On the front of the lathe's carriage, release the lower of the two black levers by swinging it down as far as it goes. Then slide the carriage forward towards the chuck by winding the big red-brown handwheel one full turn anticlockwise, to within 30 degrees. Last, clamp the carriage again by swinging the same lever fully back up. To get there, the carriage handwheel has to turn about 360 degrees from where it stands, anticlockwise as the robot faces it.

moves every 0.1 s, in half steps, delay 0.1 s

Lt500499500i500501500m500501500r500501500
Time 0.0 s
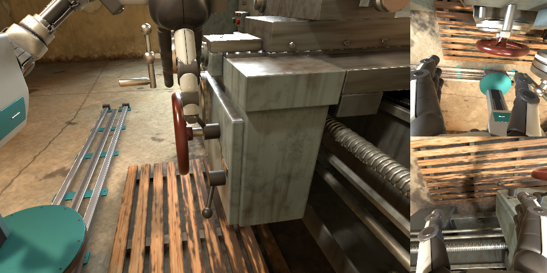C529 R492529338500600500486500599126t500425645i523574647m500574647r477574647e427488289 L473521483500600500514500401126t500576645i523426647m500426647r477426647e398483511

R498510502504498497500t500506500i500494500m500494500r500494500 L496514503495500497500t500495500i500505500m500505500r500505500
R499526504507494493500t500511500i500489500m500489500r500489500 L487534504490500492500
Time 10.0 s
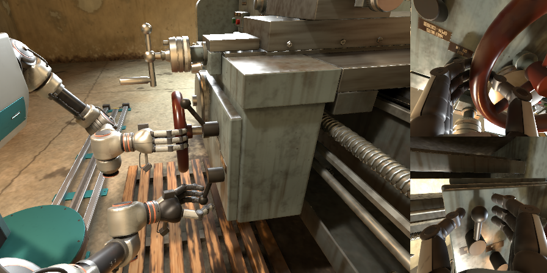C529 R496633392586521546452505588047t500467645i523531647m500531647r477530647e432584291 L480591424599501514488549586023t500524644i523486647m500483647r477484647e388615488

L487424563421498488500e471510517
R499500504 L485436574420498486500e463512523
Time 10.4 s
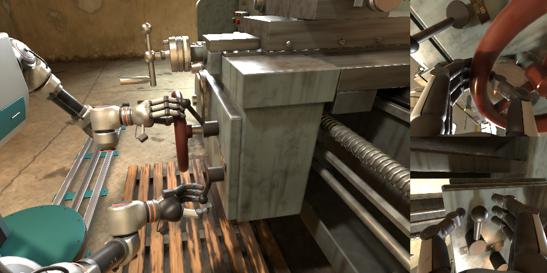C529 R496633392586521546452505588047t500467645i523531647m500531647r477530647e432584292 L478576439599501514494590543023t500523644i523486647m500483647r477484647e381618492

R499498504 L482474595419498488500e436516528
R499500504 L481490599419498488500i500515494m500515495r500516494e425518526
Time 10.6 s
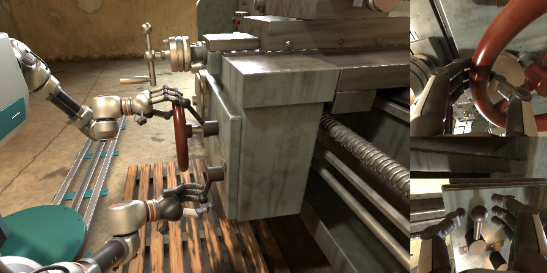C529 R496633393586521546452505588047t500467645i523531647m500531647r477530647e432584292 L477573449599501513497599514023t500523644i523486647m500483647r477484647e375619495

L482504601421498488500e416520521
R501500504 L481520597421498488500e410522510
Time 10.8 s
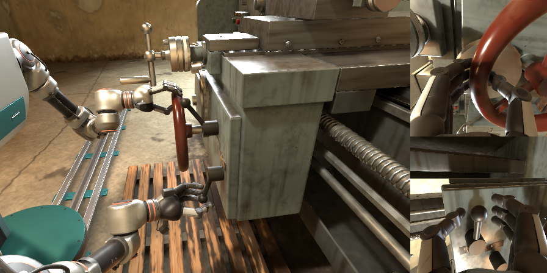C529 R496633393586521546452505588047t500467645i523531647m500531647r477530647e432584293 L475573460599501513502599484023t500523644i523486647m500483647r477484647e367621498

L482534593421498488500e406524495
R499500504 L483548586421498488500e404526475
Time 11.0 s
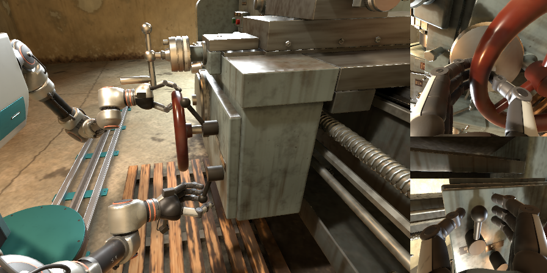C529 R496633394586521546452505588047t500467645i523531647m500531647r477530647e432585293 L474576470599500513506589456023t500523644i523486647m500483647r477484647e357623498

R499500504 L484560580419498490500
L486572570419498490500
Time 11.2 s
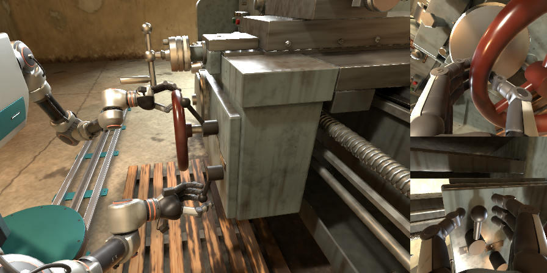C529 R496633394586521546452505588047t500467645i523531647m500531647r477530647e433585293 L473582479599500513509572431023t500523644i523486647m500483647r477484647e348626494

R500500502 L486582559421498490500
R501500504 L488590545421498490500
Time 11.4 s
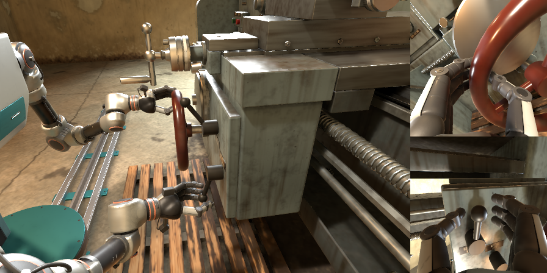C529 R496633394586521546452505588047t500467645i523531647m500531647r477530647e433585293 L472590485599500513512548413023t500523644i523486647m500483647r477484647e340629485

R499500504 L490594532419498490500e455518398
R498500502 L491592518423498491500e469510406
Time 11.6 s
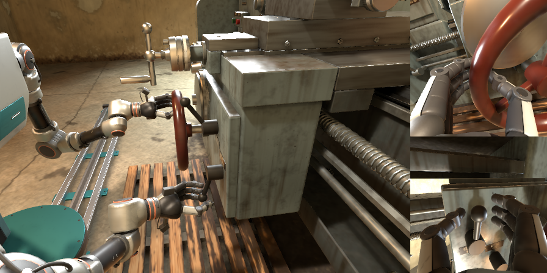C529 R496633395586521546452505588047t500467645i523531647m500531647r477530647e433585294 L471600489599500513513519403023t500523644i523486647m500483647r477484647e336631475

R500500502 L493586505432498492500e480506412
R500500502 L495570495446498493500t500478492e487504429
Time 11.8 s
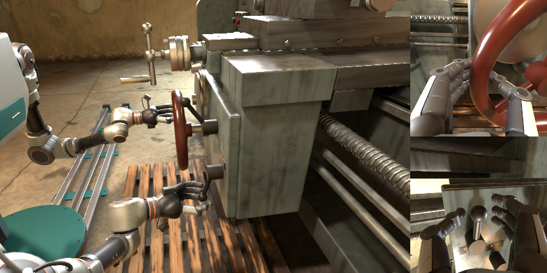C529 R496633395586521546452505588047t500467645i523531647m500531647r477530647e433585294 L471608490599499513513492401023t500523644i523486647m500483647r477484647e334632466

L496552491460498495500
R500498502 L494534491473500499500
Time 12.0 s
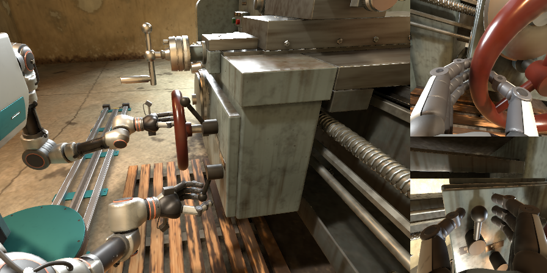C529 R495633395586521546452505588047t500467645i523531647m500531647r477530647e433585294 L471614489599499514514477404023t500523644i523486647m500483647r477484647e334632461

L495522493484500501500
L495512495492500499500
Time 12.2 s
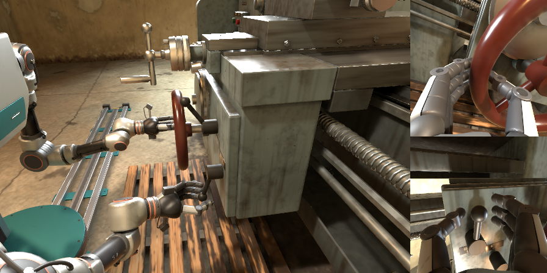C529 R496633395586521546452505588047t500467645i523531647m500531647r477530647e433585294 L471616489599500514513471405023t500523644i523486647m500483647r477484647e334632459

hold
hold
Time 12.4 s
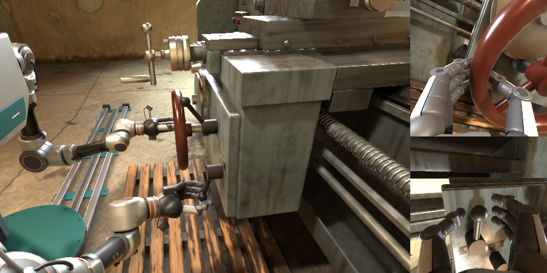C529 R496633395586521546452505588047t500467645i523531647m500531647r477530647e433585294 L471616489599499514513470406023t500523644i523486647m500483647r477484647e334632459

hold
Rt500506500i500495500m500494500r500495500 Lt500489496i500508497m500508497r500508497
R500500498498500498500t500511500i500489500m500489500r500489500 L493504495t500500499i500501500m500501500r500501500
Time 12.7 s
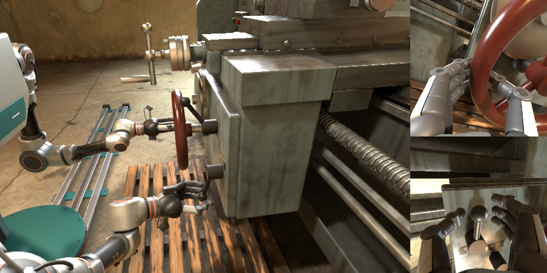C529 R496633395586521546452505588045t500468645i523530647m500531647r477530647e433585294 L471616489599499514513470406023t500524644i523486647m500483647r477484647e334632459

R499500496496498499500t500512500i500488500m500488500r500488500 L491504496t500501500i500499500m500499500r500499500
R501500494495498497500t500503500i500499500m500499500r500499500 L491502496t500501500i500499500m500499500r500499500
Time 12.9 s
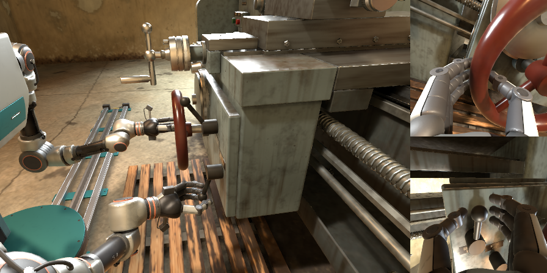C529 R496633395586521546452507587031t500475645i523522647m500523647r477522647e433585294 L471617489599500514513470406027t500525645i523484648m500481648r477483648e333632458

R502500489491498496500t500507498i500497499m500497499r500497499 L485502497t500501500i500499499m500499499r500498499
R501498484486498492500t500513495i500495498m500492497r500495498e504484491 L479500496t500502500i500499499m500499499r500498499
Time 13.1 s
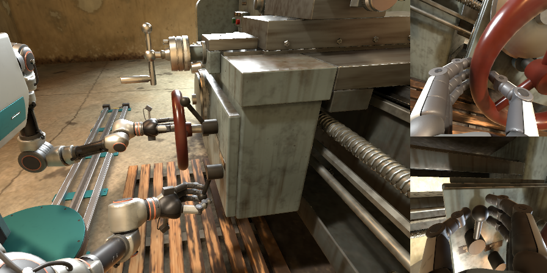C529 R496633394586521546451510587031t500477645i523522646m500526647r477522646e433584293 L470617488599500514513469406030t500527645i523482648m500479648r477481648e332632458

R502496477477496488500t500521491i500489496m500485495r500489496 L466498494t500508500i500489499m500490499r500489499
R505494469471494485500t500519492i500490497m500483495r500490497 L452500492t500516500i500482499m500485499r500485499
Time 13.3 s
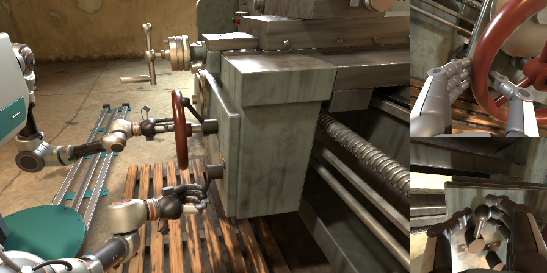C529 R496633393586521546450519584025t500486641i523517645m500529648r477517645e434582293 L466617488599500514513469406034t500528645i523480647m500477647r477478647e328631457

R507492462469492483500t500514494i500491498m500478494r500491498 L442500502t500518500i500479499m500481499r500480499
R507490460469492483500t500510496m500473492r500489497 L435500512t500519500i500480500m500482500r500481500
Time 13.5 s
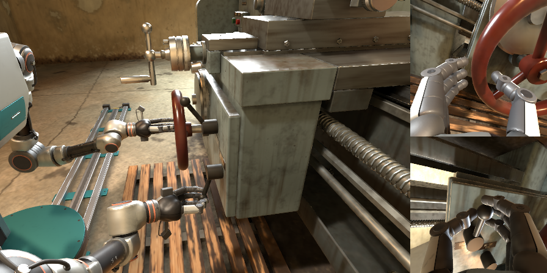C529 R496632389586521546449532580024t500490640i523511643m500531648r477518645e434579290 L460617488599500514513469406055t500538645i523467647m500466647r477467647e322630457

R505486460469494483500t500508497 L436500516500500500500t500511500i500488500r500487500
R504482465468494481500t500507497i500499500m500474492e504464477 L440500515t500505500m500494500
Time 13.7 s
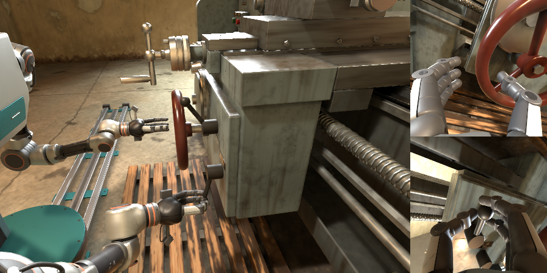C529 R497631386586521546449545574023t500490640i523509643m500531648r477517646e434577288 L452617490599500514513469406073t500547645i523457647m500456647r477457647e314628458

R504480467468492481500t500506498i500501501m500476494r500490497 L451498513t500500499
R506478468469492483500t500505498i500502501m500477494r500492497 L463500509t500499500
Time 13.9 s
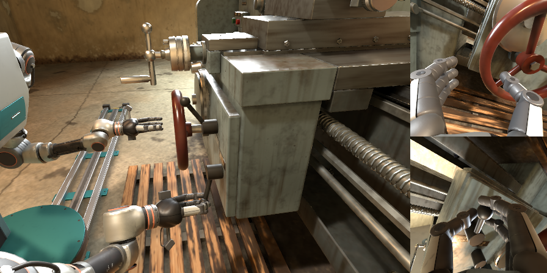C529 R497629383586521546451557566024t500489641i523509643m500530648r477516646e435573286 L447617491599500514513469406076t500548645i523455647m500455647r477455647e309626459

R505476471475494486500t500504499i500503501 L475500507
R504476475484498491500t500503499m500480495r500494498 L483500505
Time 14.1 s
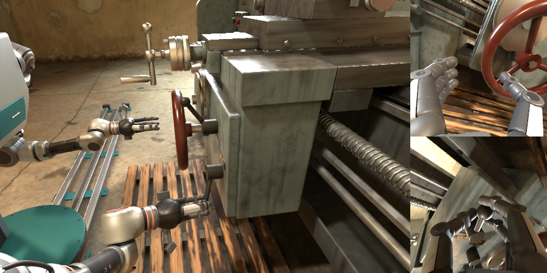C529 R497627380586521546452566558024t500488641i523510644m500530648r477516645e435570283 L444617492599500514513469406075t500547645i523455647m500455647r477455647e306625459

R505480483493500495500t500503499i500502501r500495499 L490500502
R504484489i500502501r500496499 L496500501
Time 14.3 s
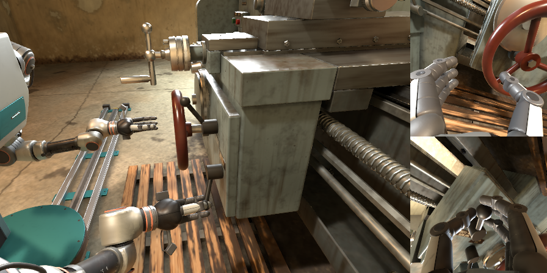C529 R497625378586521546454569555024t500487642i523511644m500529648r477516645e434568282 L442617492599500514513469406075t500547645i523455647m500455647r477455647e304624460

Rt500504499r500497499
Rt500503499m500482495
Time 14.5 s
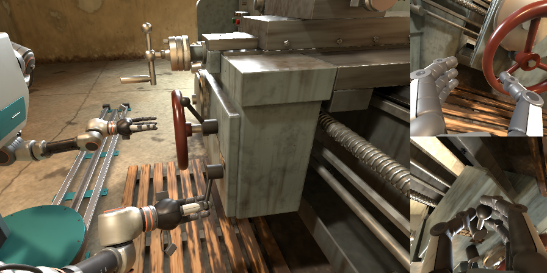C529 R497625377586522546453569555025t500487642i523512645m500530649r477517646e434568281 L442617492599500514513469406075t500547645i523455647m500455647r477455647e304624460

Rt500502499i500501500m500483495
hold
Rt500501500i500501500m500487497r500497499
R502496502m500495499r500499500
R501502504t500499500m500501500r500501500
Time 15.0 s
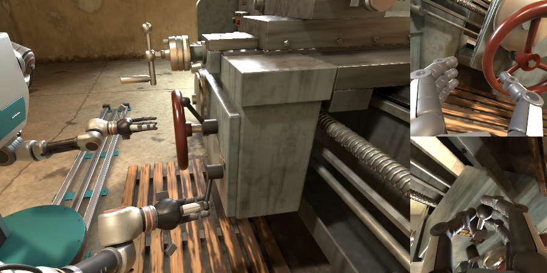C529 R498625377586521546453569555026t500487642i523513645m500530649r477517646e434568281 L442617492599500514513469406075t500547645i523455647m500455647r477455647e304624460

R499506506t500499500i500501500
R493508507t500498500i500502500m500502500r500502500
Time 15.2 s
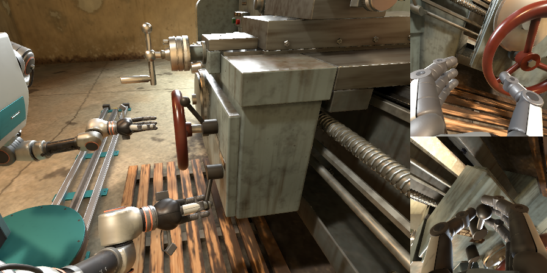C529 R498625378586521546454569556027t500486642i523513645m500531649r477517646e434568282 L442617492599500514513469406075t500547645i523455647m500455647r477455647e304624459

R477504498t500498500i500503500m500503500r500503500
R461498487t500494500i500508500m500505499r500506500e491494481
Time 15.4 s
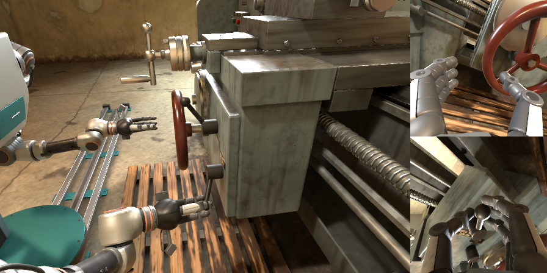C529 R497625378587521546454569556031t500482643i523514645m500531649r477518646e433569281 L442617492599500514513469406075t500547645i523455647m500455647r477455647e304624459

R445492475t500486501i500515502m500508499r500512501e478498467
R437486469t500479502i500520502m500511499r500517501e459510451
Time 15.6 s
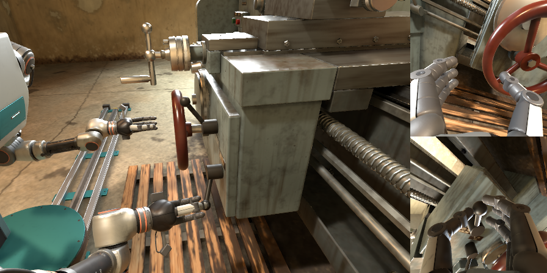C529 R491625376586521546454569556036t500481643i523518645m500534648r477522646e431568278 L442617492599500514513469406075t500547645i523455647m500455647r477455647e304624460

R437486467t500480502i500519502m500511499r500517501
R444486469i500513500m500506499
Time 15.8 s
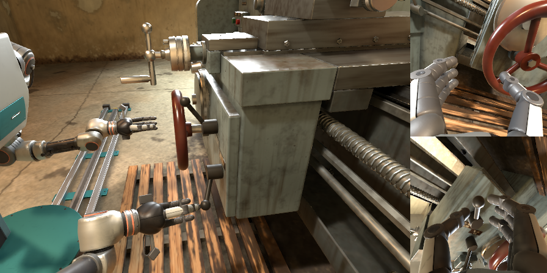C529 R484623372586521546454569556054t500469645i523530647m500540648r477532647e426570272 L442617492599500514513469406075t500547645i523455647m500455647r477455647e304624460

R455488476t500492500m500501499
R469492483m500497500
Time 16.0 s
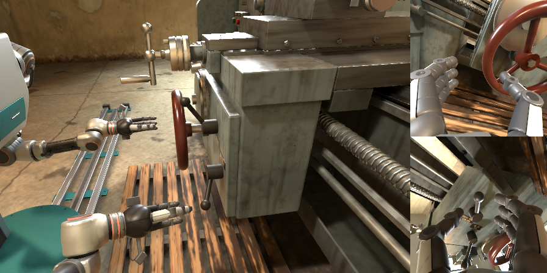C529 R478622369586521546454569556066t500461645i523538647m500544647r477539647e423569269 L442617492599500514513469406075t500547645i523455647m500455647r477455647e304624460

R484496491m500496500
Ri500501500
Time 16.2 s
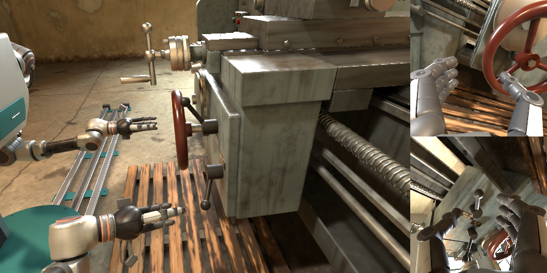C529 R475621368586521546454569556066t500459645i523540646m500543647r477540647e422569268 L442617492599500514513469406075t500547645i523455647m500455647r477455647e304624460

hold
hold
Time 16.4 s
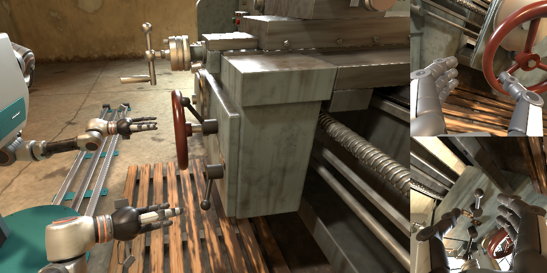C529 R475621367586521546454569556065t500458645i523540646m500541647r477540647e422569268 L442617492599500514513469406075t500547645i523455647m500455647r477455647e304624460

hold
hold
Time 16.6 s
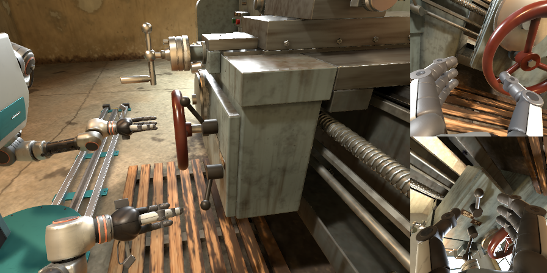C529 R475621367586521546454569556065t500458645i523540646m500541647r477540647e422569268 L442617492599500514513469406075t500547645i523455647m500455647r477455647e304624460

hold
hold
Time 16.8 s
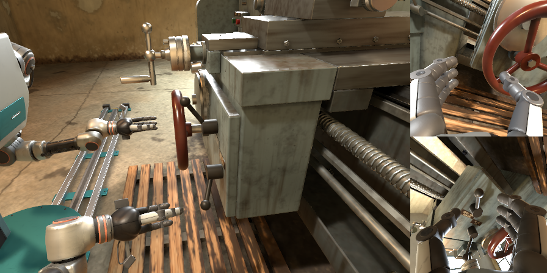C529 R475621367586521546454569556065t500458645i523540646m500541647r477540647e422569268 L442617492599500514513469406075t500547645i523455647m500455647r477455647e304624460

hold
hold
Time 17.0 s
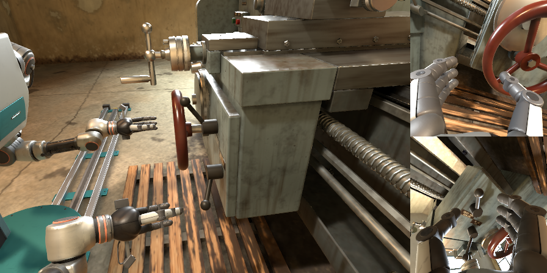C529 R475621367586521546454569556065t500458645i523540646m500541647r477540647e422569268 L442617492599500514513469406075t500547645i523455647m500455647r477455647e304624460

done
